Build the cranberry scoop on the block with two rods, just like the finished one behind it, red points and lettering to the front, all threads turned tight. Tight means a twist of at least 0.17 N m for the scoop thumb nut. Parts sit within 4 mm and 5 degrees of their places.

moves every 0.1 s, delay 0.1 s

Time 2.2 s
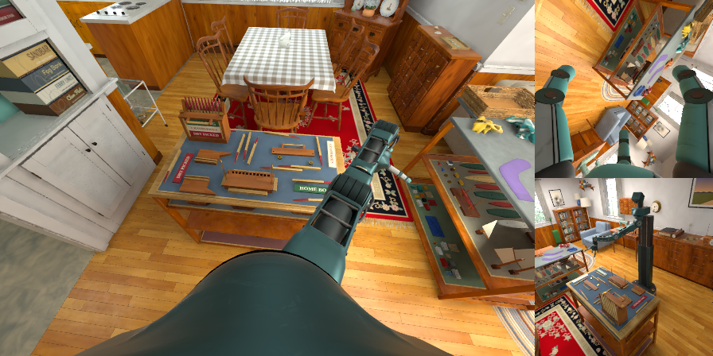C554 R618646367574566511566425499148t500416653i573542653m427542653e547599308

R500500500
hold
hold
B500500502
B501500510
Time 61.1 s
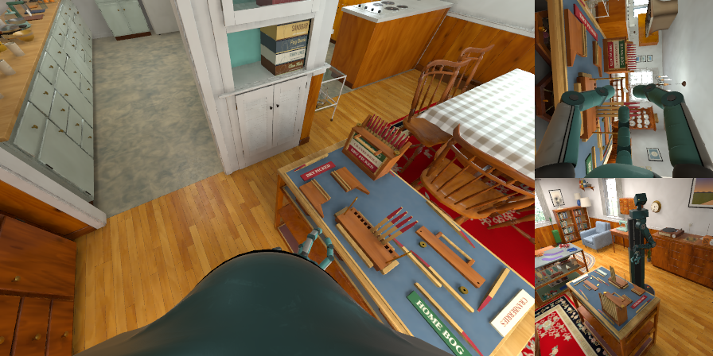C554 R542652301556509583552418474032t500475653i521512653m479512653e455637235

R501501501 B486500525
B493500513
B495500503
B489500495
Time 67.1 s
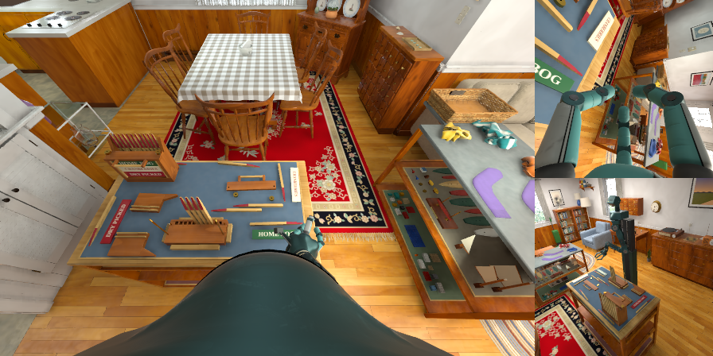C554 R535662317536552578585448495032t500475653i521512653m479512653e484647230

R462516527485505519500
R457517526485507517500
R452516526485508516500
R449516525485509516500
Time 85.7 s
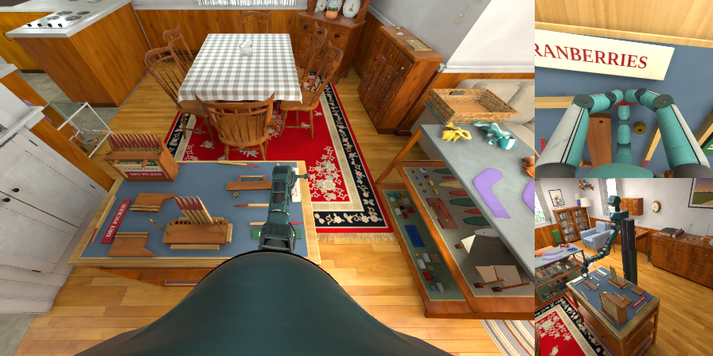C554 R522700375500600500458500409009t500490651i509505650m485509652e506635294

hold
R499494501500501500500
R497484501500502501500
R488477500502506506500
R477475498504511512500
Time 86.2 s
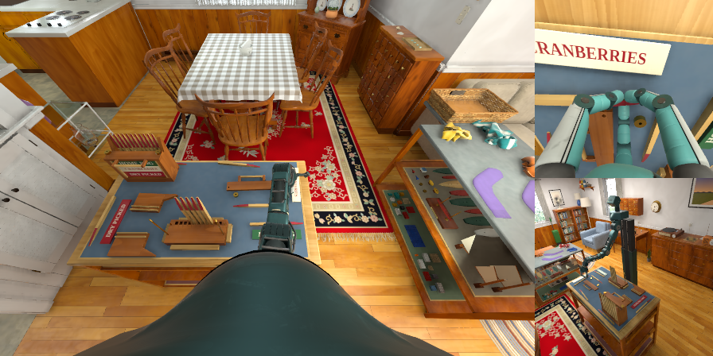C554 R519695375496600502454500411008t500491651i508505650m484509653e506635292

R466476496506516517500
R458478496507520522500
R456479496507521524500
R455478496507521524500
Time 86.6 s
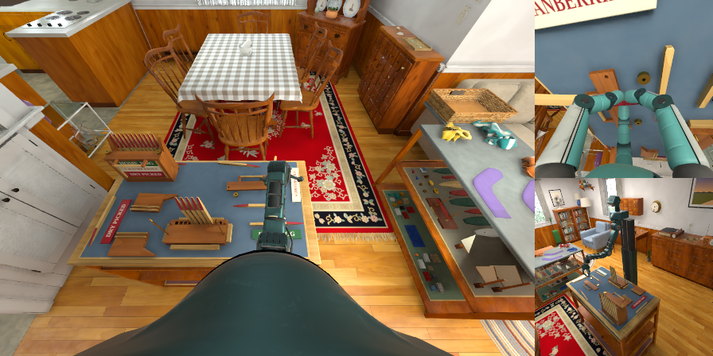C554 R502685374469594516433491426008t500491651i508505650m484509653e503639286

R455476495507521524500
R455474493507521525500
R456472493507520526500
R457471492506520526500
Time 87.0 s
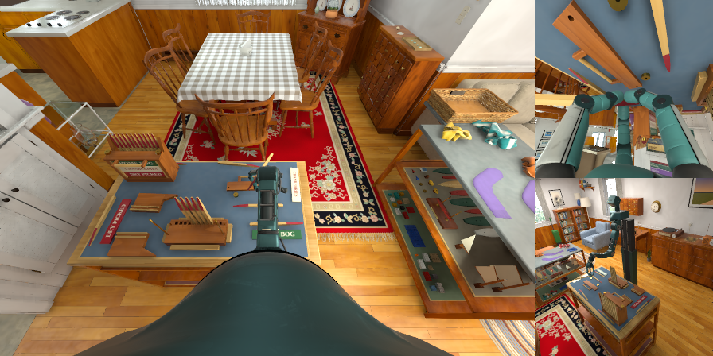C554 R482673372447575539420470448008t500491651i508505650m484509653e499644277

R458470492506519526500
R460469492506519526500
R462468492505518527500
R464467491505518528500
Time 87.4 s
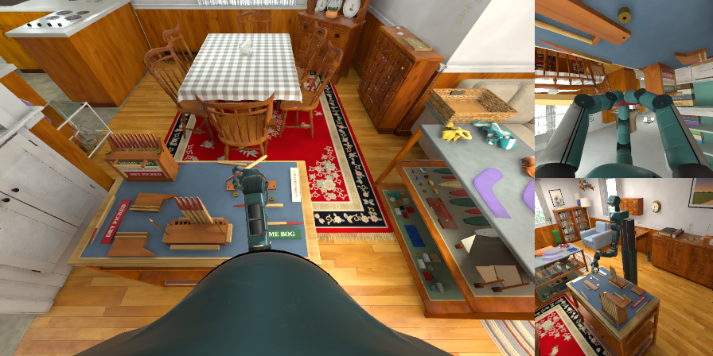C554 R464659368437548562425443467008t500491651i508505650m484509653e496647267

R467467491504518528500
R471468491503518528500
R475470487502518528500
R478472481501518527500
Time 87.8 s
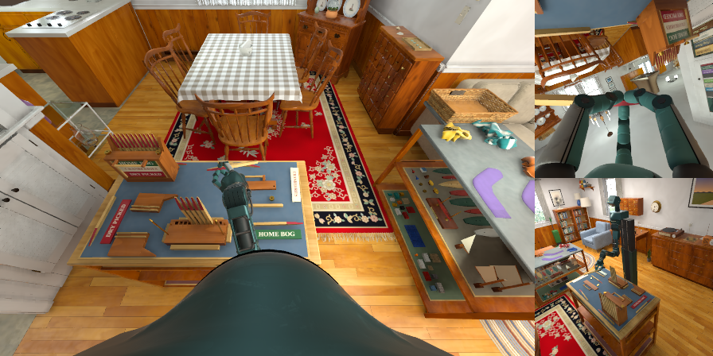C554 R451644364443519580447417482008t500491651i508505650m484509653e495649260

R482478471499519525500
R486484462498520523500
R493491461498521522500
R500496466499522521500
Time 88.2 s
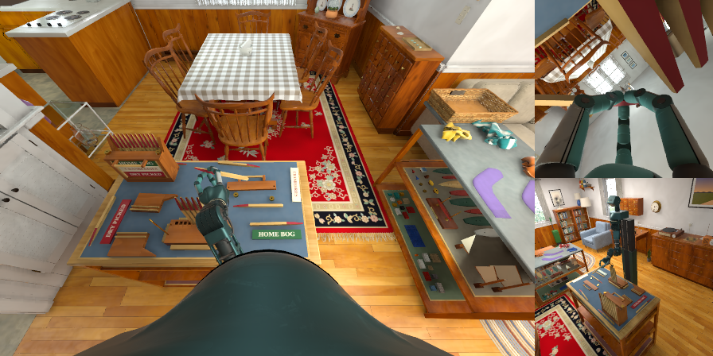C554 R445636350466504594475403495008t500491650i508505650m484509653e496650250

R507499469500521523500
R513500469500518526500
R513501469500514529500
R509501470499511531500
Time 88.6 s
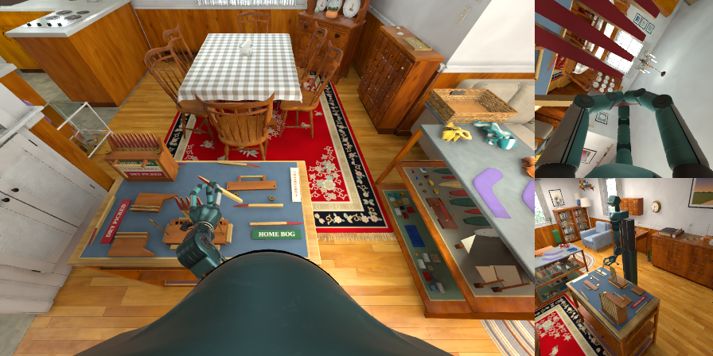C554 R450636336492497600512401498008t500491650i508505650m484509653e503650242

R504503472499508532500
R500506476499505531500
R493513488499503523500
R487518501499502514500
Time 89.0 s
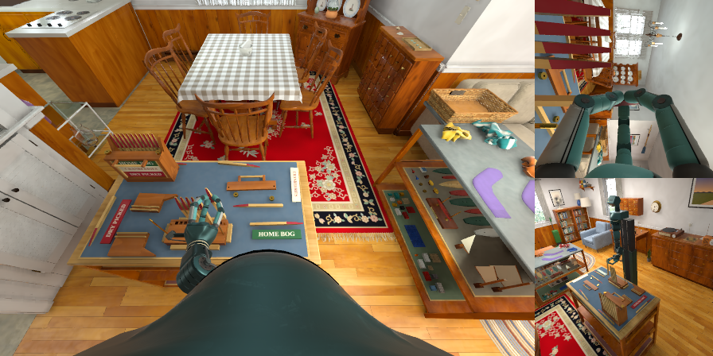C554 R450639327502498600551414497008t500491650i508505650m484509653e511649238

R486517507499500507500
R490512506
R495507503500500500500
R499502501
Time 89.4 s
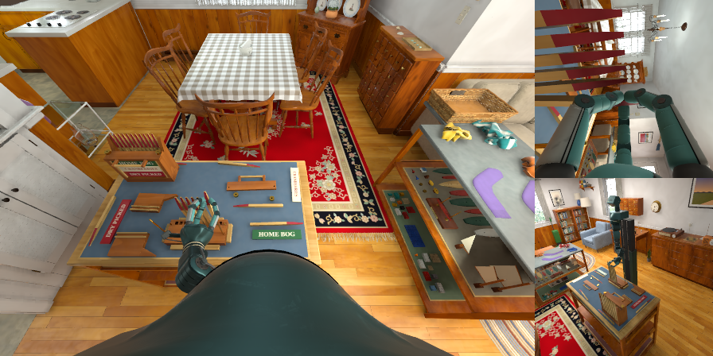C554 R446644329503499600557418497008t500491650i508505650m484509653e509650239

hold
hold
hold
R499503501498502500500
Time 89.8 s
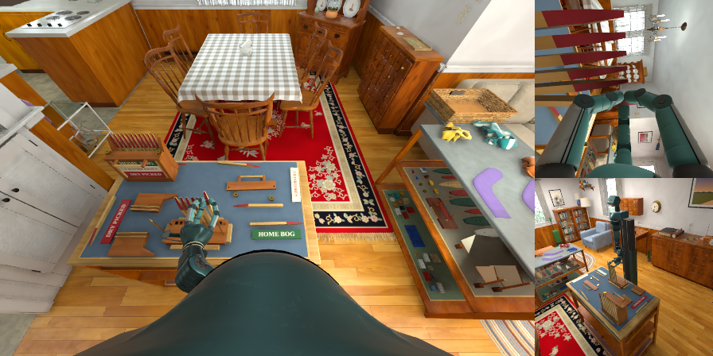C554 R446644329503499600557418498008t500491650i508505650m484509653e509650239

R499505501497504500500
R498504500497504500500
R499503500498503500500
R500502501
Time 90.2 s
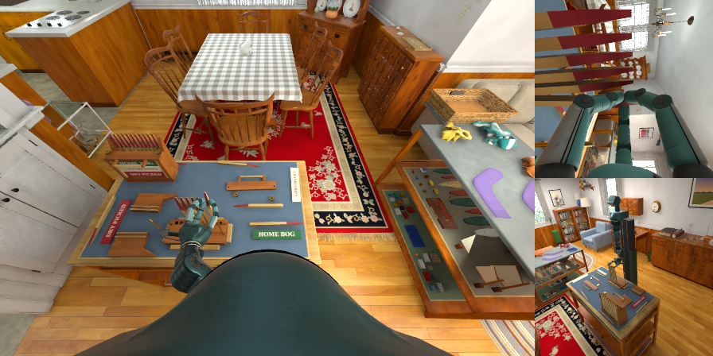C554 R446646329508503600557418498008t500491650i508505650m484509653e506650241

R500501501
hold
hold
R499502500499501500500
R499504500
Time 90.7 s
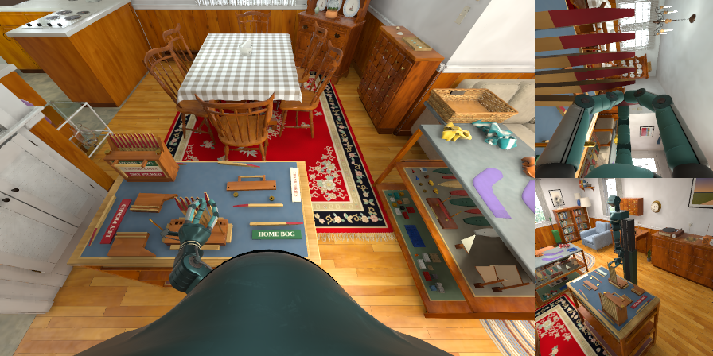C554 R445647329509503600556418498008t500491650i508505650m484509653e505650242

R499506500500501499500
R499508499
R497509499500500499500
R497509500500500498500
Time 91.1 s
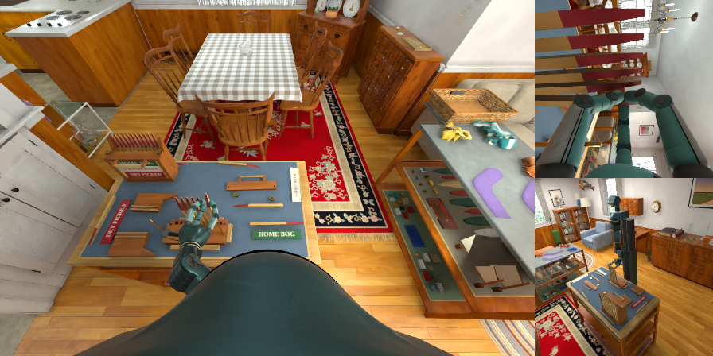C554 R445650329510504599556417497008t500491650i508505650m484509653e505650242

R496509500500500497500
R496509500
R497506500
R499502500500500499500
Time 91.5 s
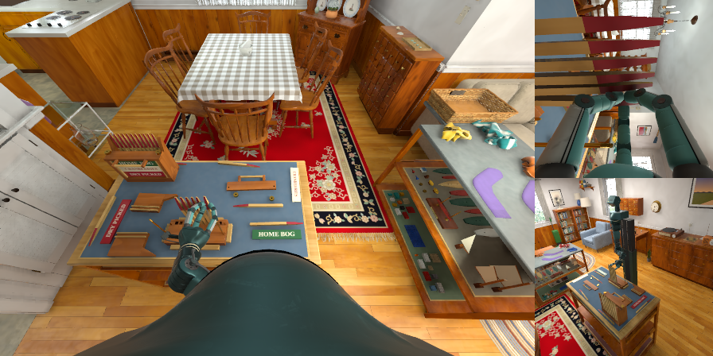C554 R443654329510503599553415497008t500491650i508505650m484509653e504650242

hold
hold
R501500500
R502500500t500501499i498499498m509495495
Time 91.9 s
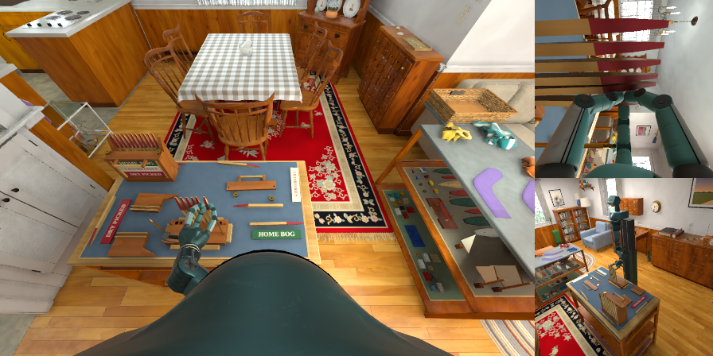C554 R443654329510503599552415497008t500491650i508505650m484509653e504650242

Rt500493501i505503501m502499498
R502499499t500488502i510506503m498501500
R501497492t500488502i511506503m497502500
R501493484499501501500m499501500
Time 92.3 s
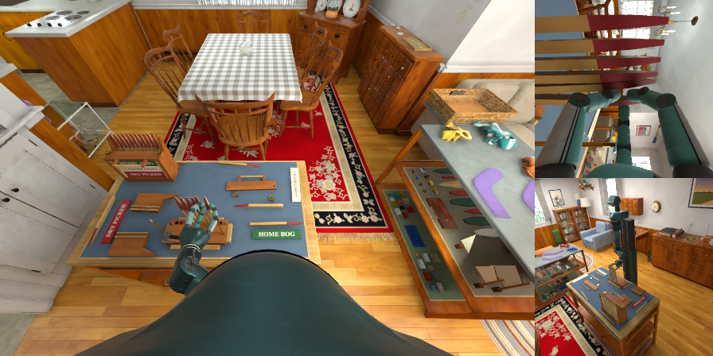C554 R444653328510503599552415497022t500481652i516509652m483510652e505650242

R506486479495504505500t500491501i506504501m496502500
R513480480491508510500t500495500i503502500
R521479490487512514500t500498500
R527482500484516517500t500502500
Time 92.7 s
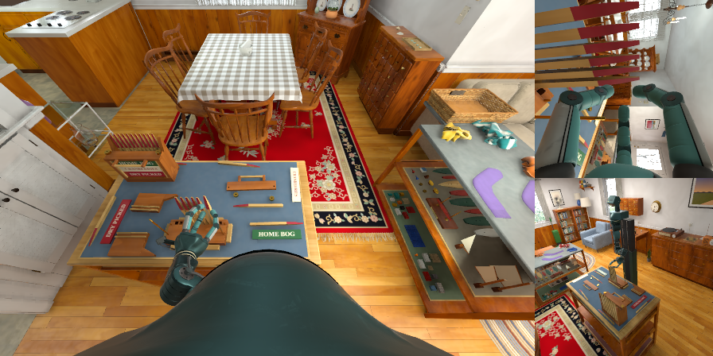C554 R449646321519517597563422501033t500474653i521512653m479512652e505650243

R529488509483518518500
R529495515483518518500
R528504519483518518500
R528511521482519517500
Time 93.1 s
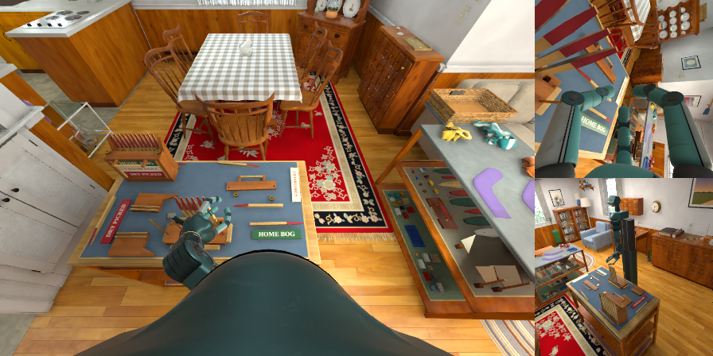C554 R463645325534548581582443500032t500476653i521512653m479512652e496650247

R526518522482519517500
R522524524482518517500
R517529526482518517500
R511531527482518517500
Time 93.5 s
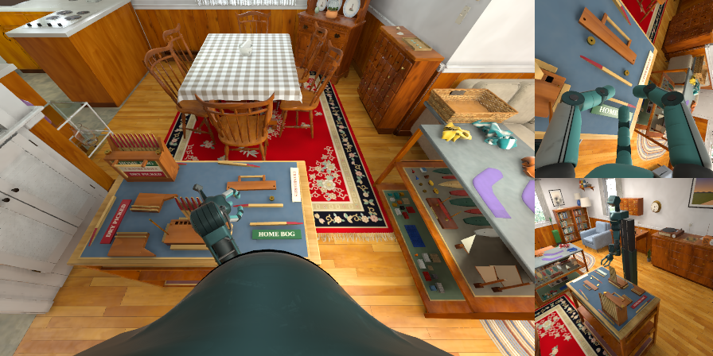C554 R472656335537577553592464488032t500476653i521512653m479512652e492649259

R506533528482517518500
R502534529483517518500
R500535529483517518500
R498535529483517519500
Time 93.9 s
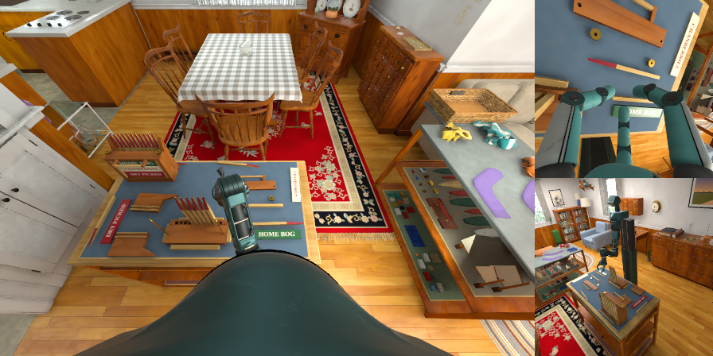C554 R473671346524595521594483470032t500476653i521512653m479512652e492645273

R497535528484516518500
R497535525485515516500
R497533516490511511500
R498529508495506506500
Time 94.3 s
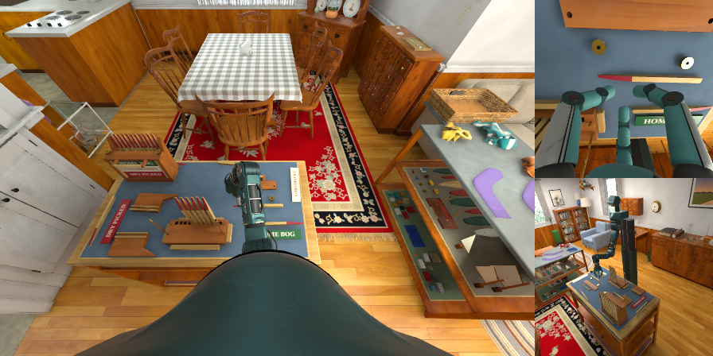C554 R472686356503600496588495452032t500476653i521512653m479512652e494640285

R499521502499502503500
R499513500
R500507499
hold
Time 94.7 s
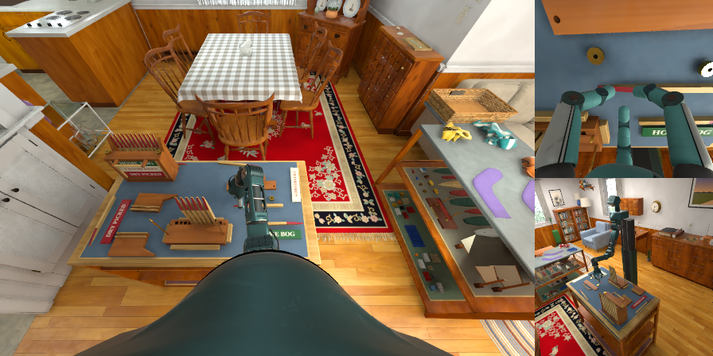C554 R471693357500600495587497450032t500476653i521512653m479512652e495640286

hold
hold
hold
hold
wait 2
